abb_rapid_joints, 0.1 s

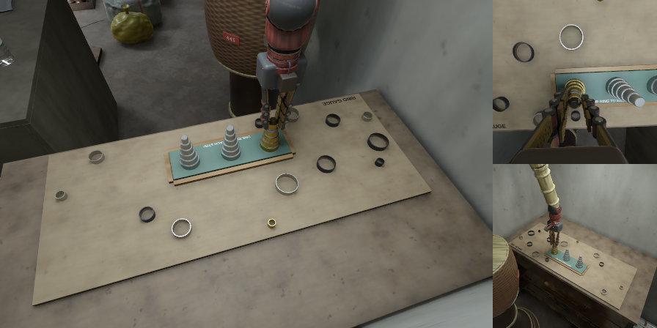R joints -34 20 44 96 0 20 -13, 434 271 126, 0 0 -100, 73 -68 0, 24. Torso joints 417. Camera 887 446 635, -50 -27 -83, -51 86 3
MoveAbsJ [-33.8,20.3,43.6,95.8,0.0,19.8,-13.3], vmax, fine, tool0;
g_MoveTo 24.2;
Set_torso [417.0];

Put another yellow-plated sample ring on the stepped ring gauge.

MoveAbsJ [-33.9,21.1,43.9,95.4,0.0,19.1,-13.2], vmax, fine, tool0;
g_MoveTo 15.3;
